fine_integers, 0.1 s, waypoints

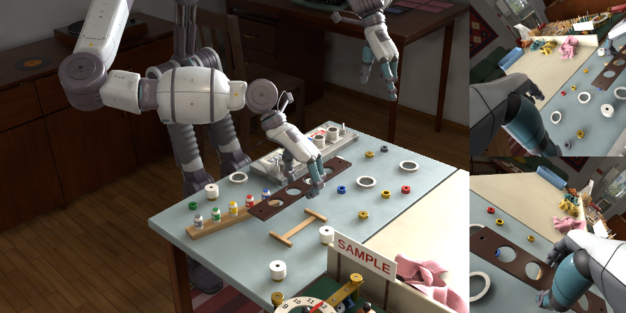R 695 -244 860, 1 0 -100, 100 -1 1, 53, tips 22 21 153, 30 93 154, 6 94 155. L 663 121 1001, 0 0 -100, -94 35 0, 86, tips 21 14 152, 22 -130 153, 8 -55 93. Base. Camera 1503 -1176 1673, -65 57 -51, 68 73 -6
69462,-24374,85965,22238,22054,126,5272,2181,2060,15302,2974,9345,15441,586,9399,15453,66312,12058,100069,17898,-25801,47,8559,2150,1390,15182,2174,-12958,15252,836,-5461,9337,0,0,0

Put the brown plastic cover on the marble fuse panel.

66361,-19858,86255,22235,22204,63,3794,2270,3780,15029,2957,8246,15258,597,8733,15273,66299,12083,100138,17901,-25805,49,8607,2136,1349,15194,2166,-12953,15253,863,-5460,9408,-34,39,4
